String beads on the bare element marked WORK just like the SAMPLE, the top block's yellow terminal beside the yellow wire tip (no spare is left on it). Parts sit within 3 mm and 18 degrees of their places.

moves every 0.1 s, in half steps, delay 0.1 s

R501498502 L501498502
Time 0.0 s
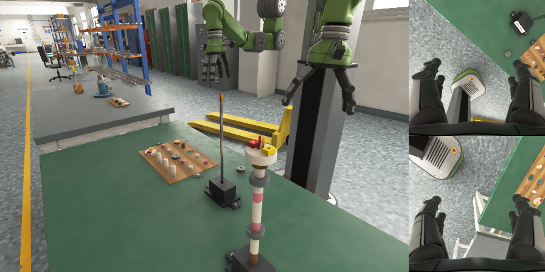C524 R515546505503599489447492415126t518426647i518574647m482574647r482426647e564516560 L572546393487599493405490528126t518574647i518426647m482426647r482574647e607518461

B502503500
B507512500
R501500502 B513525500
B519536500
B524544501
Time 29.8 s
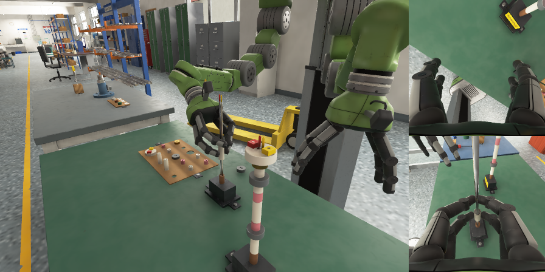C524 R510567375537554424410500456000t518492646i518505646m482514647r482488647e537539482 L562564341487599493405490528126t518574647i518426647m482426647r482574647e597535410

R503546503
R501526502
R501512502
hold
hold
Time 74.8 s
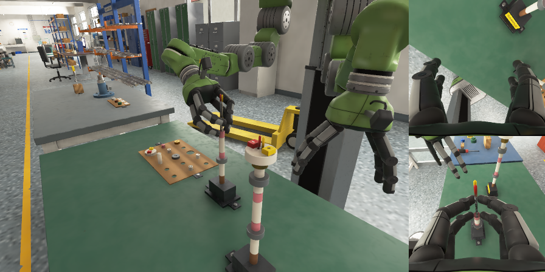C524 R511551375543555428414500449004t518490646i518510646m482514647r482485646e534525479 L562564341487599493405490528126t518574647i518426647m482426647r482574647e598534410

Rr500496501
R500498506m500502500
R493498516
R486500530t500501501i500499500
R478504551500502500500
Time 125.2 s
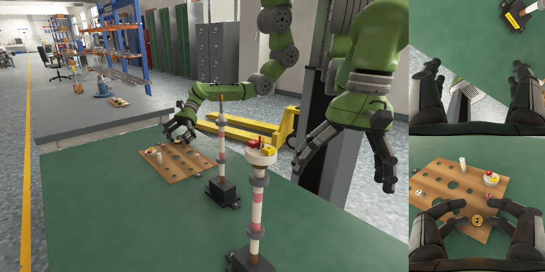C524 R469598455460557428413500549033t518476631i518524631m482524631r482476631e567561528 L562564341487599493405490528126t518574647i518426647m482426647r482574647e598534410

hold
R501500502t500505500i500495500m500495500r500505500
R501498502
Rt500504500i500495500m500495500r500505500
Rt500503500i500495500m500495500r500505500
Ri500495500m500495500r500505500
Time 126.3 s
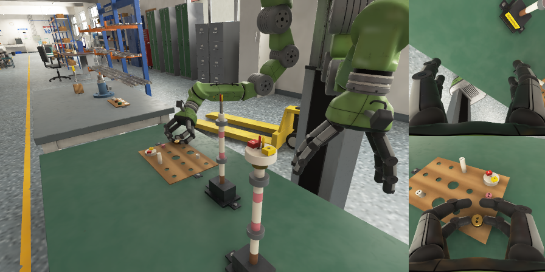C524 R470598455460557428413500549011t518485631i518512631m482518631r482482631e567561528 L562564341487599493405490528126t518574647i518426647m482426647r482574647e598534410

Rt500504500i500495500
Rt500503500i500495500
Rt500503500
Rt500503500
Rt500503500
Rt500504500
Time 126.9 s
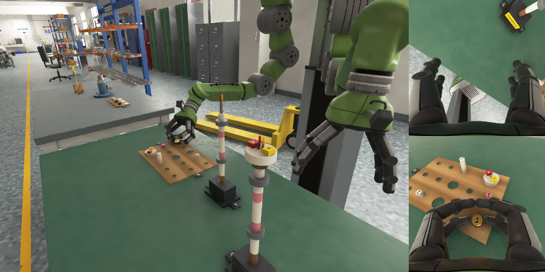C524 R470598455460557428413500549000t518492631i518505631m482518631r482482631e567561528 L562564341487599493405490528126t518574647i518426647m482426647r482574647e598534410

hold
Rt500500498i500497498m500498499r500502499
Rt500500498i500495497m500497499r500504499
Rt500501498m500496499
hold
Rr500503499
hold
hold
hold
hold
hold
hold
Rt500501499
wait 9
R501496502
R501492502
R501486502i500498499
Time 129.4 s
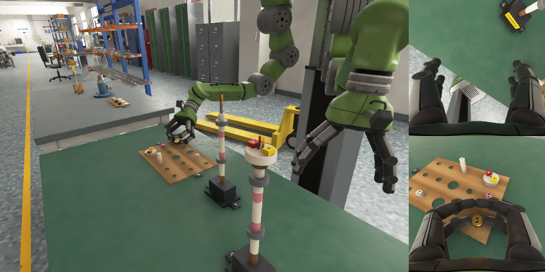C524 R469597455460557428413500549000t518491630i518504630m482517630r482483631e567561528 L562564341487599493405490528126t518574647i518426647m482426647r482574647e598534410

R501484502t500501499
R501478502
R501472502i500498498
R501470502
R501472502
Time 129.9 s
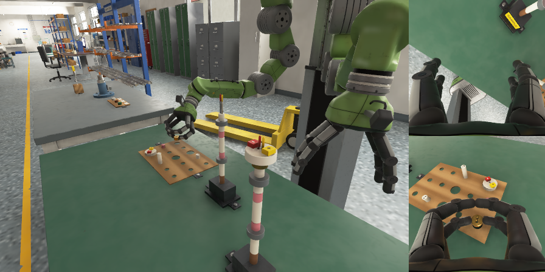C524 R470592455460557428413500549000t518491630i518504630m482517630r482483631e567560528 L562564341487599493405490528126t518574647i518426647m482426647r482574647e598534410

R498476501
R501484502
R501490502
hold
hold
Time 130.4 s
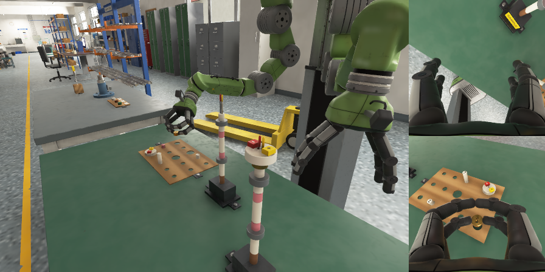C524 R469587455460557428413500549000t518491630i518504630m482517630r482483631e567558527 L562564341487599493405490528126t518574647i518426647m482426647r482574647e598534410

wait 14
Ri500497499
hold
hold
hold
hold
hold
hold
hold
hold
hold
hold
R501496502i500498499
R501486502
R501472502500498500500
R503454500500494500500
R505440496500488500500
R512432480500480500500
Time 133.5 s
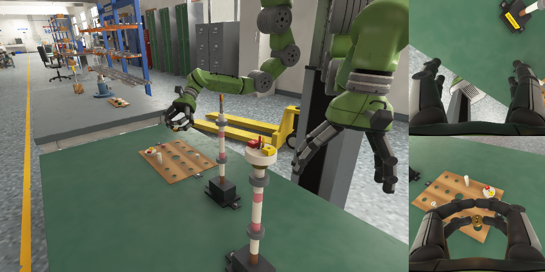C524 R470582455461557427412500547000t518491630i518504630m482517630r482483631e566557527 L562564341487599493405490528126t518574647i518426647m482426647r482574647e598534410

R520430462500474500500
R528434447500470500500
R533438435500468500500
R537440429500468500500
R538442428500468500500
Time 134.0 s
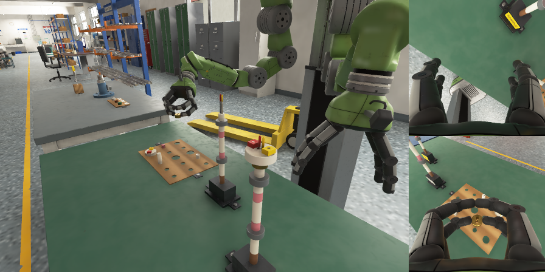C524 R476564443479557420403500525000t518491630i518504630m482517630r482483631e557550522 L562564341487599493405490528126t518574647i518426647m482426647r482574647e598534410

R540446427499468498500
R540446427499468498500
R538444428500468500500
R538444428500468500500
R540444429500468500500
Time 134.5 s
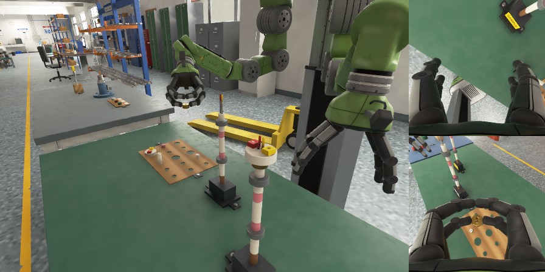C524 R486551424501557418400500499000t518491630i518504630m482517630r482483631e546541512 L562564341487599493405490528126t518574647i518426647m482426647r482574647e598534410

R540444429500468500500
R538446428499468498500
R538444428497470500500
R538446428498470501500e464452433 Le499498498
R538446428500468500500e467442431
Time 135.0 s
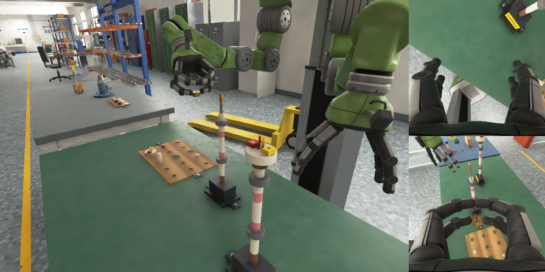C524 R497537404526557422405500469000t518491630i518504630m482517630r482483631e536526497 L562564341487599493405490528126t518574647i518426647m482426647r482574647e598534411

R540448427500470500500e471428430
R540450427498470501500
R540466427498472501500
R537480432498476501500
R527502451498484501500e492456454
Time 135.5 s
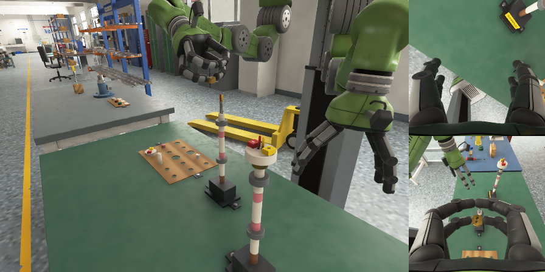C524 R508524383548557433418500442000t518491630i518504630m482517630r482483631e529506477 L562564341487599493405490528126t518574647i518426647m482426647r482574647e598534411

R518516472498492501500e497490471
R508520488e497510484
R503512497498500501500e498510494 Le497498497
R501508504e499504498
Re500500500
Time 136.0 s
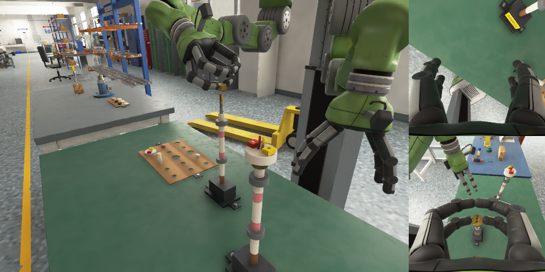C524 R513526373555557439426500433000t518491630i518504630m482517630r482483631e528502470 L562564341487599493405490528126t518574647i518426647m482426647r482574647e598534411

R501500504
hold
hold
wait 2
R502498506
hold
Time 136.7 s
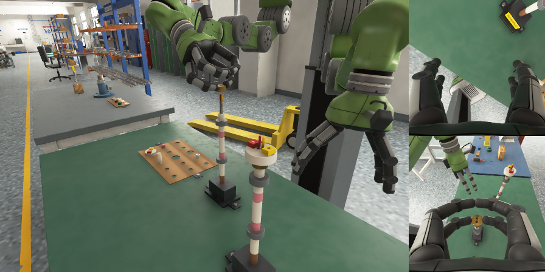C524 R513526373555557439426500433000t518491630i518504630m482517630r482483631e528502470 L562564341487599493405490528126t518574647i518426647m482426647r482574647e598533411

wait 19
Ri500499499
hold
hold
hold
Ri500498499
hold
hold
hold
R501502504500492500500
R502506506500486500500
R502506506
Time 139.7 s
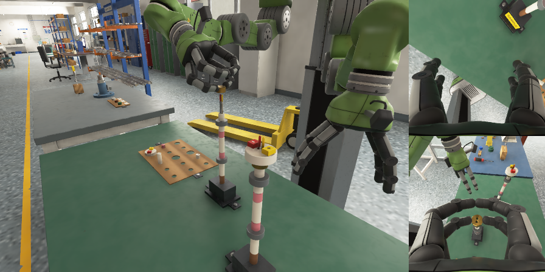C524 R513527373557557441428500430000t518491630i518504630m482517630r482483631e527500470 L562564341487599493405490528126t518574647i518426647m482426647r482574647e598533411

R502508506500498500500
R504508505i500497499
R504510505
R504524505
R502536506
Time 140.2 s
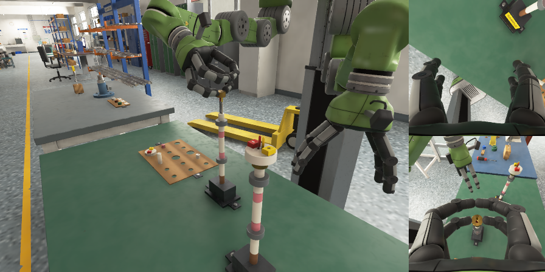C524 R513529373559557442430500428000t518491630i518504630m482517630r482483631e526499469 L562564341487599493405490528126t518574647i518426647m482426647r482574647e598533411

R501538504
R503532503
R504522505
R504512505
hold
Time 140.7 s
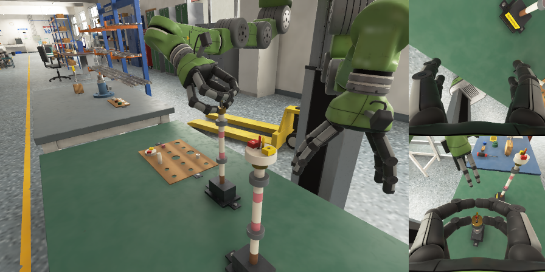C524 R513539373559557442430500428000t518491630i518504630m482517630r482483631e526504469 L562564341487599493405490528126t518574647i518426647m482426647r482574647e598533411

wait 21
Ri500498499
hold
hold
hold
hold
hold
hold
Rt500497500i500503499m500499499r500501499
Rt500489502i500513501m500503500r500497500
Rt500485502i500520501m500506500r500494500
Rt500488501m500506500r500494500
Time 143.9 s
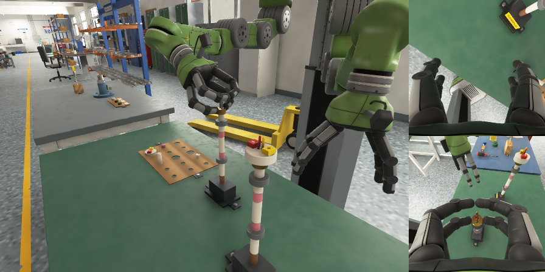C524 R513539373559557442430500429005t518487631i518508630m482518630r482482630e526504469 L562564341487599493405490528126t518574647i518426647m482426647r482574647e598533411

Ri500510500
Rt500498499
Rt500500499
Rt500501499i500500499
hold
R502498506i500499500
R495498512
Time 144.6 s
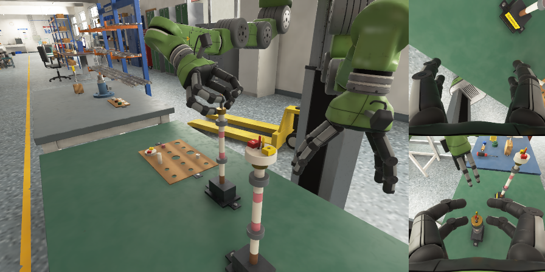C524 R513539373559557442430500429033t518476631i518524631m482524630r482476631e526504469 L562564341487599493405490528126t518574647i518426647m482426647r482574647e598533411

R484498521
R474500538
R466504553500502500500t500498500i500503500m500502500r500498500e486526530
R465514567499508498500t500492501i500508500m500508500r500492500e492558543
R469526574499514498500t500492501i500509501m500509501r500491501e501578554
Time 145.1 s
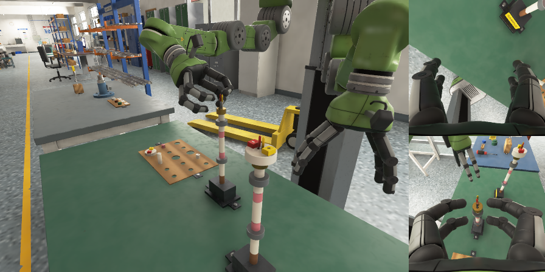C524 R507540380558557442429500429033t518476630i518524631m482524631r482476631e524507473 L562564341487599493405490528126t518574647i518426647m482426647r482574647e598533411

R464536575499516498500t500494501
R452542570499518498500m500503501r500497501
R442544565499518498500
R439546560500518500500
R434546559500518500500
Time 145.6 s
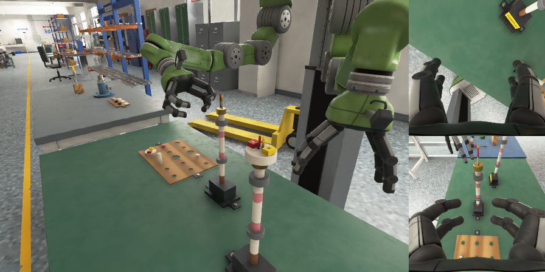C524 R494549399548556433419499441050t518467632i518533632m482533632r482467632e524525488 L562564341487599493405490528126t518574647i518426647m482426647r482574647e598533411

R436544557499520498500
R437544559499520498500
R439546560500520500500
R437544559498520501500
R437546559500520500500
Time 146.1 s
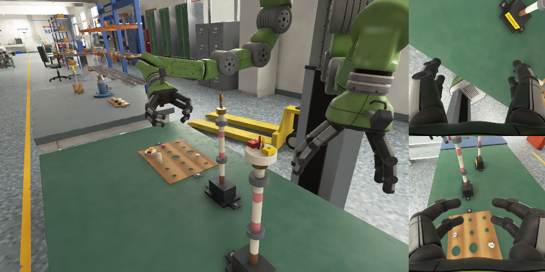C524 R476562414536555425410500457050t518467632i518533632m482533632r482467632e521532499 L562564341487599493405490528126t518574647i518426647m482426647r482574647e598533411

R434544559500520500500
R436544557497520500500
R439546558498520501500
R443546554500520500500
R455544543500518500500
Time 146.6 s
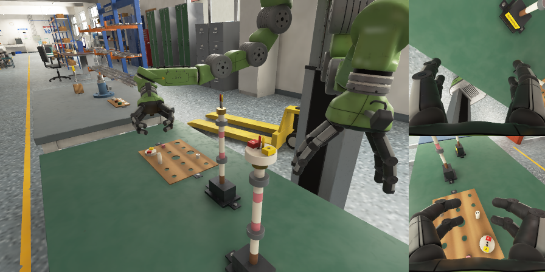C524 R460574428523554419404500472050t518467632i518533632m482533632r482467632e516536508 L562564341487599493405490528126t518574647i518426647m482426647r482574647e598533411

R471542530500514500500
R486534515
R497520505
R501508502
hold
